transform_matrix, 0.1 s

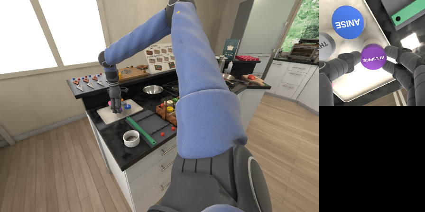R 740 -573 63, 1 1 -100, -57 82 0, 38, tips 0 -30 176, 15 31 178, -15 30 177. Base. Head -59 31. Camera 102 -85 544, 44 -73 -52, -86 -52 0
matrix: -0.820 -0.573 0.008 0.740 -0.573 0.820 0.009 -0.573 -0.011 0.003 -1.000 0.063; gripper: 0.038; thumb: 0.000 -0.030 0.176; index: 0.015 0.031 0.178; middle: -0.015 0.030 0.177
base: 0.000 0.000 0.000
head: -1.027 0.544

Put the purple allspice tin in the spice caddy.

matrix: -0.820 -0.573 0.008 0.740 -0.573 0.820 0.008 -0.574 -0.011 0.003 -1.000 0.071; gripper: 0.023; thumb: 0.000 -0.011 0.169; index: 0.015 0.014 0.173; middle: -0.015 0.014 0.173
